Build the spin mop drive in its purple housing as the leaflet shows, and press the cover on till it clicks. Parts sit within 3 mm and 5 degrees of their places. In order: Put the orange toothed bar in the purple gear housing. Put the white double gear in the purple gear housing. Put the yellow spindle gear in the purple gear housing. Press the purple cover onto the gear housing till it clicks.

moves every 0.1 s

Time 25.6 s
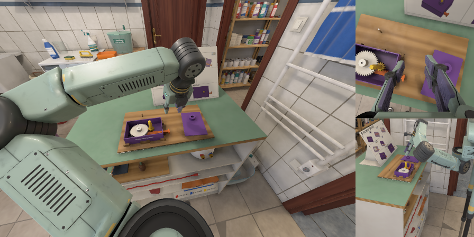C542 R495575352481590540590500544043e427535289

R546514520500491500500e539497549
R544514520500491500506e541493540
R536517516501492500500e535499533
R525517511501493500500e523514530
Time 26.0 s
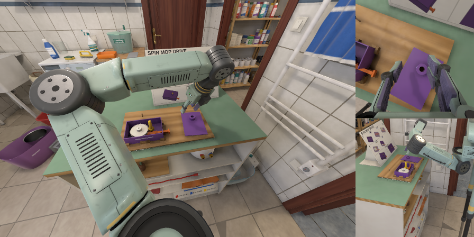C542 R513581360475590536583501555053e443534308

R512512505500495499500e511516519
R504505502500498499500e503509508
hold
hold
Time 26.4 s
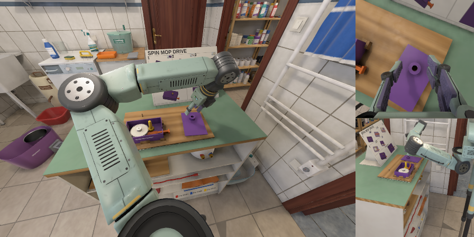C542 R516584362474590535581500559053e446538313

R500509499500501500491
R500517499500500500490
R500519499
R500514500
